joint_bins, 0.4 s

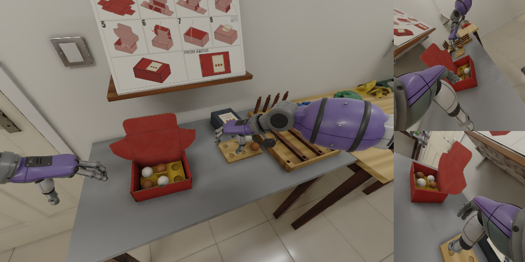R joints 94 71 -86 107 84 -34 -11, 507 -235 107, 10 6 -99, 71 70 11, 65, tips 15 7 124, 24 87 126, 7 87 126, -10 40 66. L joints 131 74 -123 111 -57 42 126, 438 229 146, 2 -7 -100, -34 94 -8, 96, tips 15 12 123, 24 -106 124, 6 -106 125, -10 -40 67. Torso joints 440. Base. Head -15 42. Camera 163 -22 530, 72 -19 -67, -26 -97 0

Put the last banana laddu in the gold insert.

118 130 143 70 197 103 38 173 128 128 128 128 128 128 128 128 128 128 128 128 128 128 128 128 128 128 128 255 128 128 128 128 128 128 128 128 128 128 128 128 128 128 128 128 128 128
